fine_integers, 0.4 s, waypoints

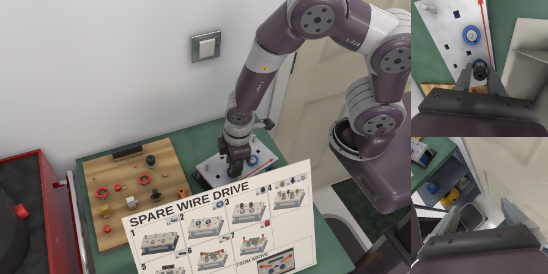R 271 -234 188, 32 59 -74, 82 -56 -9, 94. L 181 441 106, -1 1 -100, -99 14 1, 36. Base. Camera -293 706 884, 59 -23 -77, -36 -93 0
27059,-23431,18836,-23233,-11756,-8253,9400,18098,44139,10629,20510,-23708,-196,3585,0,0,0

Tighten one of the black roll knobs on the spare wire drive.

27072,-23426,18831,-23233,-11756,-8254,9400,18143,44179,10595,28730,-12754,-259,3585,-6,-4,-4
